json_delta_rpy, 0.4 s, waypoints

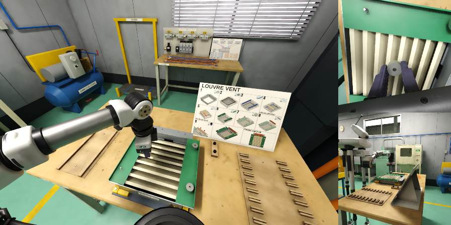R 535 86 124, 0 0 -100, 99 10 0, 24. Base. Head 0 39. Camera 256 0 550, 78 0 -63, 0 -100 0

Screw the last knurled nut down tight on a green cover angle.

{"arm": {"position": {"x": -28.8, "y": 83.8, "z": -1.1}, "rotation": {"roll": 0.0, "pitch": -0.2, "yaw": 27.9}, "grip": 0.00}, "base": {"forward": 0.1, "left": 0.3, "turn_left": 0.0}}
